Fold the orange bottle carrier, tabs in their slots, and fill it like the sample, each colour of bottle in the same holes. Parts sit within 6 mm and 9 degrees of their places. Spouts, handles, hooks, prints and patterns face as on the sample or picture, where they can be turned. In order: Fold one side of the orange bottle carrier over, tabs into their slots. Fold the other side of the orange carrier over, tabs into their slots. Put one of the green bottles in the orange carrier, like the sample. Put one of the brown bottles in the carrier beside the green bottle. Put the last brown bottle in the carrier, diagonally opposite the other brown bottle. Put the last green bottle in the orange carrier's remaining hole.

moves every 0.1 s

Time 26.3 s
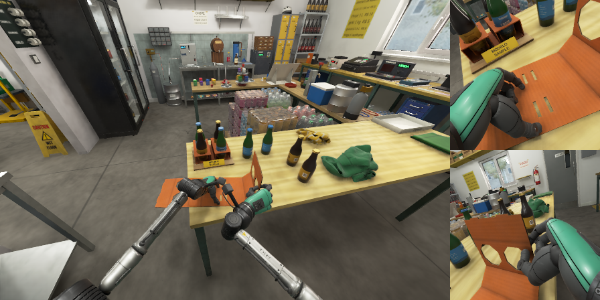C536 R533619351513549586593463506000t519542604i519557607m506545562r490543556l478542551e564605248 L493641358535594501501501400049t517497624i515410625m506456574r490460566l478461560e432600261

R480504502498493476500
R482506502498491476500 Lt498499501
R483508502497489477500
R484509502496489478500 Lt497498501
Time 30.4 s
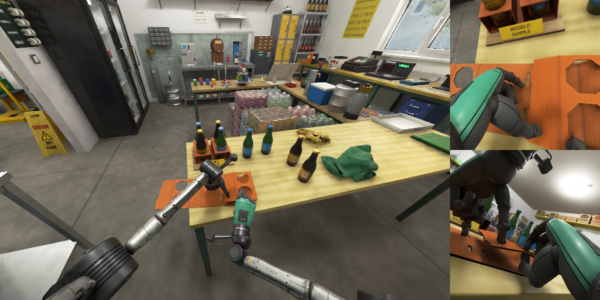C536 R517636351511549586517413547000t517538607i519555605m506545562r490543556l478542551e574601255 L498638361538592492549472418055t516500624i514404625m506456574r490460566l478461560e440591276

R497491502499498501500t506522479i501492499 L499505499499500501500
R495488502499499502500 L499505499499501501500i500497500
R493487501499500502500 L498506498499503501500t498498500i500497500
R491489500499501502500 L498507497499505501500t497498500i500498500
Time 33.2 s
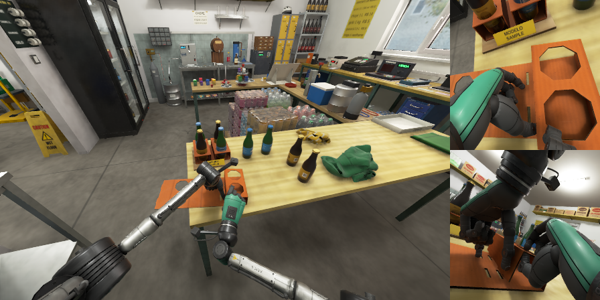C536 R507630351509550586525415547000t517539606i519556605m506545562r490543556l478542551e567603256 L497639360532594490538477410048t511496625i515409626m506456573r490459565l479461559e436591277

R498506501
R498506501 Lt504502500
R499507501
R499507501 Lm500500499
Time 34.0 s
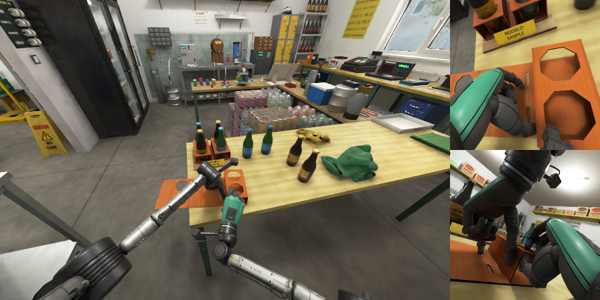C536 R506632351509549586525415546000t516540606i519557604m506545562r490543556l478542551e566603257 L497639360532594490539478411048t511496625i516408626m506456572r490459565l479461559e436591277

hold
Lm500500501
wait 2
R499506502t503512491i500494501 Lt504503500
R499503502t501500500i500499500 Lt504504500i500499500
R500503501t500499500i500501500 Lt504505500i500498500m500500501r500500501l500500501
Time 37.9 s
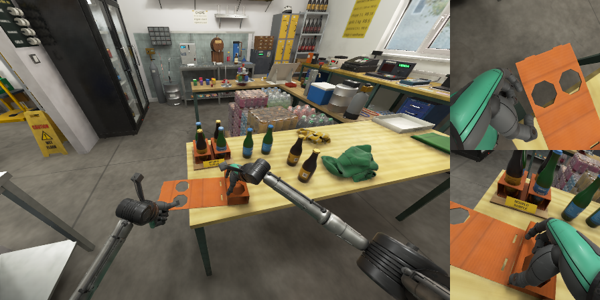C536 R504623358466594499494499600050t515502625i515591625m506543574r490541566l479539560e584587275 L449635337557561555575433497029t516484607i516422608m506456575r490460566l479461560e422603228

L500527499500491496500
R500500500500500500500 L501523500499496498500
L500514500
L500505500500500500500
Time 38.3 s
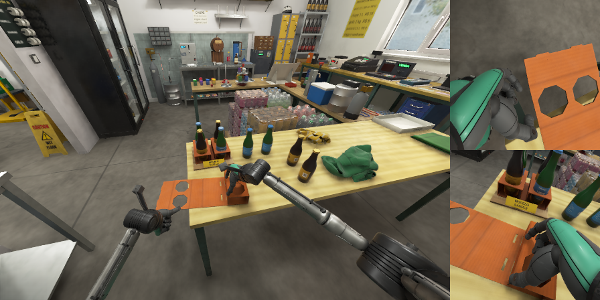C536 R504623358466594499494499600050t515502625i515591625m506543574r490541566l479539560e584587275 L449645337554559560572430504029t516484607i516422608m506456575r490460566l479461560e426604226

hold
hold
hold
R504504502500498500500 L504500497500498500500t500498500i500503500e500500498
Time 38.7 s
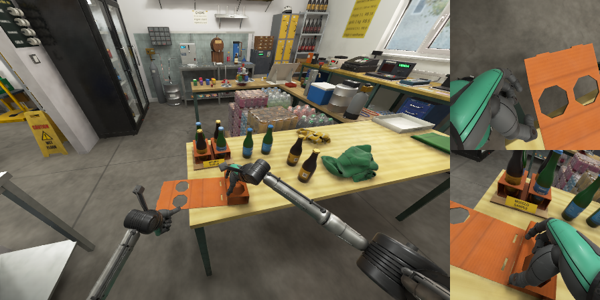C536 R504623358466594499494499600050t515502625i515591625m506543574r490541566l479539560e584587275 L449645337554559560572430504029t516484607i516422608m506456575r490460566l479461560e426604226

R507508503500496500500 L506501497500497499500t501495500i501505500
R506510502 L503501506500497499500i501505500
R502510501 L499501517t501496500i501505500
R500507500 L497502521i500505500
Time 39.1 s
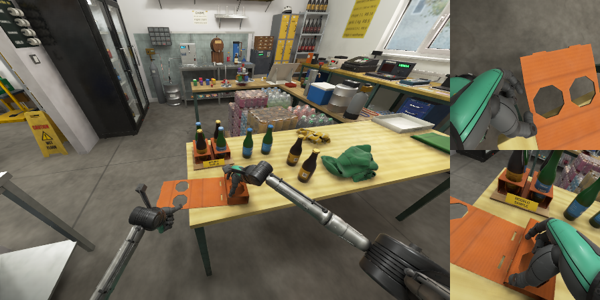C536 R506626360465594498490499600051t515501625i515591625m506543574r490541566l479539560e585587275 L450645341553558562571430506021t517479607i517429608m506456575r490460566l479461560e427605229

Rt500502500 L497501519500500501500t500498500i500505500
L498494512501499506500t500498499i500505500
Rt500503499 L501486505503497512500t501497500i501505500
L503481501505495515500t501496500i501505500
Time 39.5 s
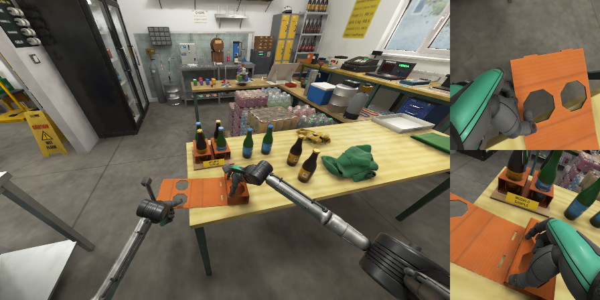C536 R506626359466594497490499600051t515501624i515591625m506543574r490541566l479539560e585587275 L449643345546562564577436506016t517476607i517434608m506456574r490460566l479461560e429605233

L504480500506495516500t500496500i500500499e506501502
Rt499504500 L506479501507495516500t500496499e506501503
L508479501507494516500t500497499e508501504
Rt499504501 L509479501508495515500t500497500
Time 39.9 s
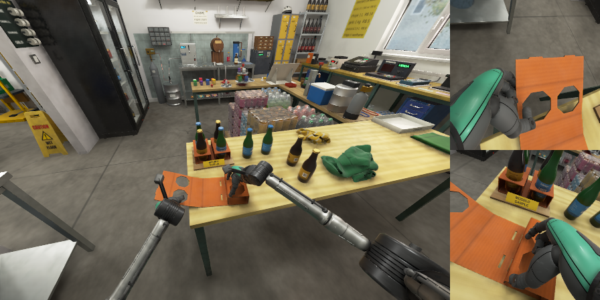C536 R506626359466594497490499600050t515502624i515591625m506543574r490541566l479539560e585587275 L451633346523563574590458507011t517471606i517433608m506456575r490460566l479461560e432606234

L510480502508496515500t500497501
L511483502508496514500t500497500
L512485501508497512500
Rt499505500 L512487501507498510500t500498500
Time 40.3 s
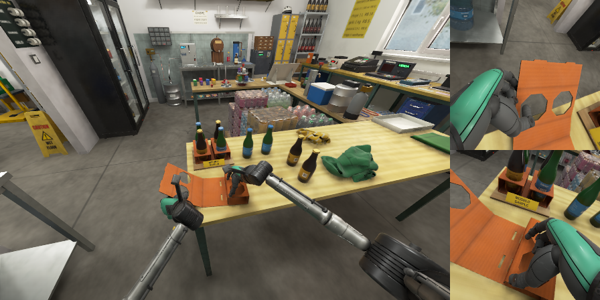C536 R506626359466594497490499600050t515502624i515591625m506543574r490541566l479539560e585587275 L456626347508557582597475507008t517467606i517433608m506456575r490460566l479461560e436606236

L511489501506498509500
L507494501
L502498501t500499500
Rt499506501 Lt500499500
Lt500499500
Lt500499500
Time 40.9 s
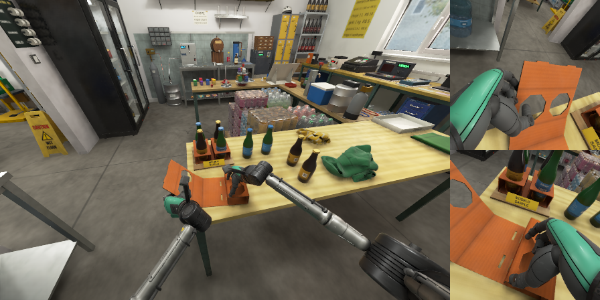C536 R506626359466594497490499600050t515502624i515591625m506543574r490541566l479539560e585587275 L458623347504553584598481508006t517466607i517433608m506456575r490460566l479461560e438606238

Rt499506501 Lt500499500
L500500500t500501500
Lt501498498i501505498m500500499r500499499l500500499
Lt501491494i502512495m500500497r500500497l500500498
Lt502485490i503517491l500500497
Rt499506500 Lt502487492i503514492m500500497r500500497
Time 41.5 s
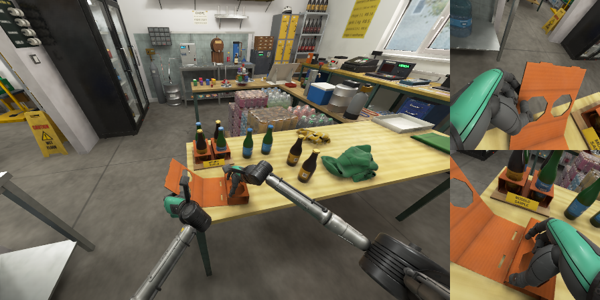C536 R506626359466594497490500600050t515502625i515591625m506543574r490541566l479539560e585587275 L458623347504554584598481508000t518459602i519441605m506456572r490460564l479461558e438606238

Rt499507500 Lt501490495i502511495m500500497r500500497l501499497
R500505500 L500500500500500502500t501489495i502512494m500500497r500500497
R500506500 L503499501500500508500t501489494i502513493m500500497r500500497l500499498
R500507501 L507497502501500514500t501487492i503516491m500500497r500500497l500500498
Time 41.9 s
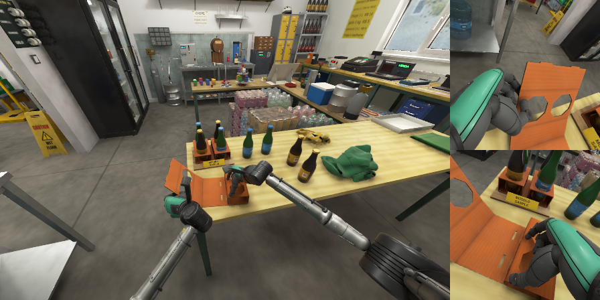C536 R506626359466594497490499600049t515502624i515591625m506543574r490541566l479539560e585587275 L458623347501554584599485508000t520458603i520441606m506456568r490460560l479460554e438606239

Rt498507500 L510495503501500519500t500486492i502517490m500500497l500500498e503499514
L512495504501500523500
L516498504500502525500t500485490i502518488m500500497r499499498l500499498
L519499503498504525500
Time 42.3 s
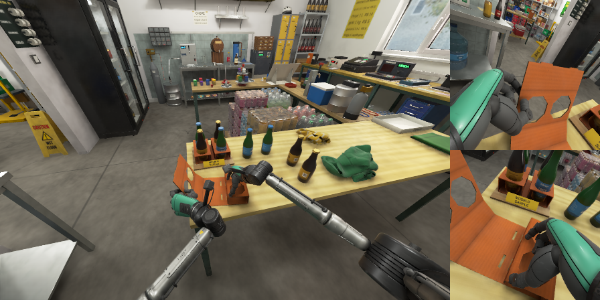C536 R506626360466594497490499600050t515502624i515591625m506543574r490541566l479539560e585587275 L463621348485550586598517507000t519457603i519441607m506456565r490460558l479460552e441606245

L520502503496505524500
L520504503496505524500t501485491m500499499r500498499l500499499
L520506503496508524500
Rt497508500 L518508503495510523500
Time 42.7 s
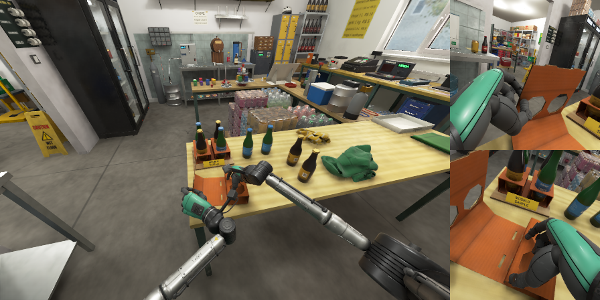C536 R506626360466594497490499600050t516502624i515591625m506543574r490541566l479539560e585587275 L471621348475546585586550497000t519458604i518442607m506456563r490458556l478458551e443605250

L516510503495512522500
L516511504495513521500
L513513503495514520500
L511515503494515519500e482497504
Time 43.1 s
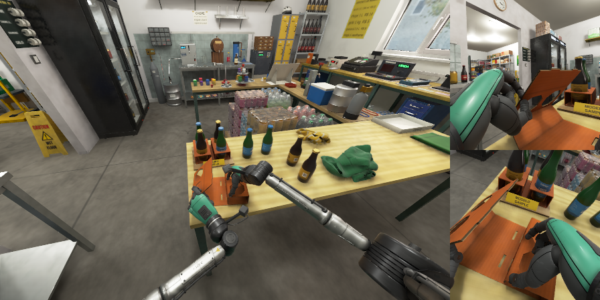C536 R506626360466594497491499600050t516502624i515591625m506543574r490541566l479539560e585587275 L477625349476544586564574480000t519458604i519442607m506455563r490458556l478458551e440604251

L510518503493516518500
L509518502493516517500
Rt496509501 L506519502494515515500
L504520502494513513500
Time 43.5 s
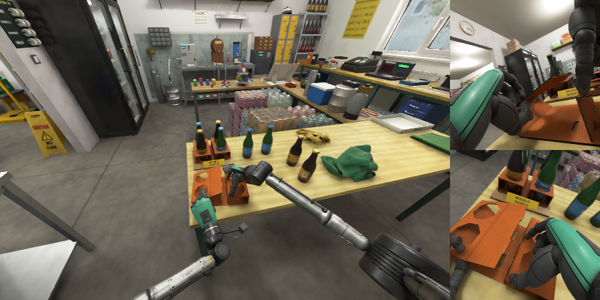C536 R506626360466594497491499600050t515502624i515591625m506543574r490541566l479539560e585587275 L481633349483546587537585462000t519459606i519442606m506455563r490458556l478458551e433603253

Ri499500500 L503519502495511510500t501483488i503516490r500499500
Ri499500500 L502515502496508508500
Rt497508500i501500500 L502509502498505504500
Ri501500500 Lt502482486i502515492
